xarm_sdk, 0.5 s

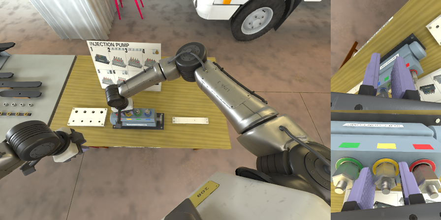R 523 0 179, 0 0 -100, 41 91 0, 38. L 424 204 319, 0 0 -100, 100 -2 0, 20. Base. Camera 207 -33 791, 31 -22 -93, -57 -82 0
right.set_servo_cartesian([523.0, -0.2, 179.1, 180.0, 0.1, 156.1])
right.set_gripper_position(341)
left.set_servo_cartesian([423.7, 204.4, 319.3, 179.8, -0.1, 89.0])
left.set_gripper_position(181)
base.move(0.0, 0.0, 0.0)

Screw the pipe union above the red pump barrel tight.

right.set_servo_cartesian([531.6, 11.7, 233.9, 180.0, 0.0, 161.4])
base.move(0.1, -0.1, 0.0)
